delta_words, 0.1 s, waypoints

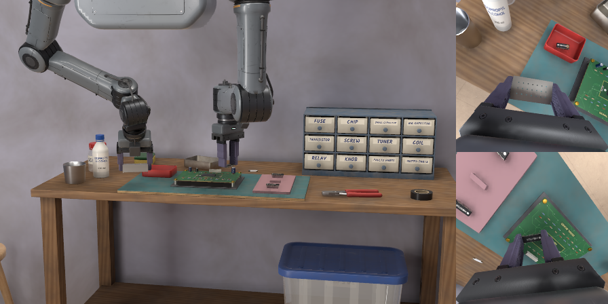R 0 424 2047, 0 100 0, -72 0 -69, 37. L -283 425 2007, -8 85 53, 99 0 14, 75. Base. Camera 1260, 0 19 98, 100 0 0

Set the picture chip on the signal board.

R left 38 down 1 away 7 tipaway 1 cw 34 close 10 L right 0 tipaway 0 close 10 B500500500
